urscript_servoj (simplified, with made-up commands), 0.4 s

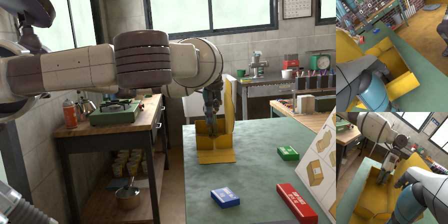R joints 123 40 -100 99 95 -39 -2, 775 -9 985, 5 11 -99, 52 85 12, 84, tips 21 -14 152, 21 127 153, 9 54 93. L joints 95 34 -63 60 101 -87 -84, 837 225 845, 1 4 -100, 25 97 4, 70, tips 21 -13 153, 30 -103 154, 6 -103 154. Torso joints 420. Base. Camera 388 -1119 1280, 17 96 -23, 98 -20 -9
right: servoj([2.1552, 0.7021, -1.7511, 1.7198, 1.6588, -0.6756, -0.0328])
right: rq_move(74)
right: set_thumb([0.021, -0.014, 0.152])
right: set_index([0.021, 0.127, 0.153])
right: set_middle([0.009, 0.054, 0.093])
left: servoj([1.6623, 0.5945, -1.0993, 1.0505, 1.7698, -1.5228, -1.4604])
left: rq_move(104)
left: set_thumb([0.021, -0.013, 0.153])
left: set_index([0.030, -0.103, 0.154])
left: set_middle([0.006, -0.103, 0.154])
set_torso([0.420])
set_base([0.000, 0.000, 0.0000])

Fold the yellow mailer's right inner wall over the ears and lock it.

right: servoj([2.0971, 0.7652, -1.7480, 1.7405, 1.6572, -0.6475, -0.1093])
right: rq_move(108)
right: set_thumb([0.021, -0.003, 0.153])
right: set_index([0.021, 0.116, 0.155])
left: servoj([1.6596, 0.5888, -1.1224, 1.0479, 1.7306, -1.5041, -1.4551])
left: set_thumb([0.022, -0.012, 0.153])
left: set_index([0.030, -0.100, 0.155])
left: set_middle([0.005, -0.106, 0.155])
set_base([0.000, 0.000, -0.0001])
